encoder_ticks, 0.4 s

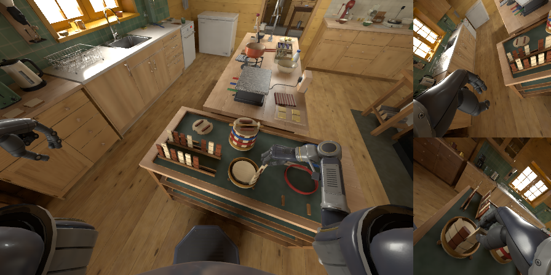R joints 77 33 -58 81 82 -95 -81, 421 -285 178, 8 28 -96, 34 89 29, 1, tips 16 38 124, 23 54 126, 7 55 125, -10 43 56, -22 42 51. L joints -85 -67 146 114 82 -112 2, 313 434 454, 0 0 -100, -100 0 0, 23, tips 15 -28 124, 24 -66 125, 6 -65 125, -10 -40 66, -21 -39 59. Torso joints 757. Base. Head 0 52. Camera 108 0 772, 62 0 -78, 0 -100 0
2926,2418,1388,2975,2978,969,1131,1,16,38,124,23,54,126,7,55,125,-10,43,56,-22,42,51,1076,1291,3713,3344,2979,770,2069,23,15,-28,124,24,-66,125,6,-65,125,-10,-40,66,-21,-39,59,757,0,0,2048,2049,2635

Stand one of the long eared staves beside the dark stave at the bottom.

2929,2403,1376,2989,2948,984,1143,0,15,38,124,23,54,126,7,55,125,-10,43,55,-21,42,51,1076,1291,3713,3344,2979,770,2069,23,15,-28,124,23,-66,126,6,-65,125,-10,-40,66,-21,-39,60,757,0,0,2048,2050,2635
